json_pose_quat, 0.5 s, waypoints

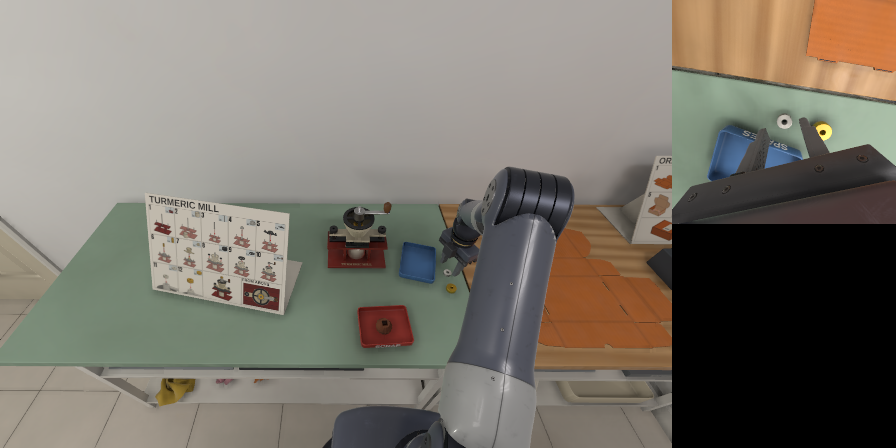R 598 -135 43, 0 -1 -100, -85 -52 0, 45. Base. Camera 22 162 781, 70 7 -71, 11 -99 0
{"arm": {"position": [0.598, -0.135, 0.043], "rotation": [0.004, 0.872, -0.490, 0.002], "gripper": 0.045}, "base": [0.000, 0.000, 0.000]}

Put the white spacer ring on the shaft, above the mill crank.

{"arm": {"position": [0.597, -0.135, 0.013]}}
